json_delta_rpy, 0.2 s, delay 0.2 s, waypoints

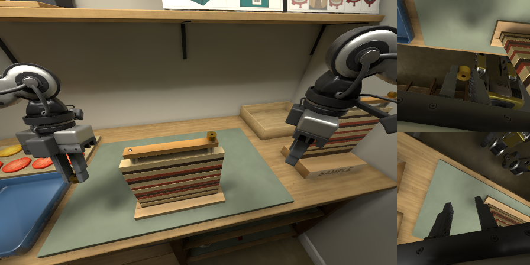R 348 -228 267, 0 0 -100, -78 62 0, 40. L 312 293 227, -29 -1 -96, 5 -100 0, 22. Base. Head 0 38. Camera 126 0 502, 79 0 -61, 0 -100 0

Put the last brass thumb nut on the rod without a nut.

{"right": {"position": {"x": 5.0, "y": 25.0, "z": 10.0}, "rotation": {"roll": 0.0, "pitch": 0.0, "yaw": -17.9}}, "left": {"position": {"x": 0.1, "y": -60.0, "z": 60.0}, "rotation": {"roll": -0.4, "pitch": 0.1, "yaw": 17.3}, "grip": 0.00}, "head": {"pan": -0.4, "tilt": 0.1}}
